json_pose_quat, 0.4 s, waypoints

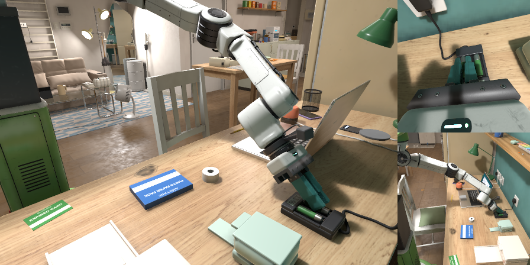R 336 -743 39, 0 -77 -64, -100 0 0, 12. Camera -132 -889 380, 61 69 -39, 74 -67 -2
{"arm": {"position": [0.336, -0.743, 0.039], "rotation": [0.299, 0.640, -0.642, 0.298], "gripper": 0.012}}

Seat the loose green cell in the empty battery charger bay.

{"arm": {"position": [0.336, -0.740, 0.045], "gripper": 0.027}}
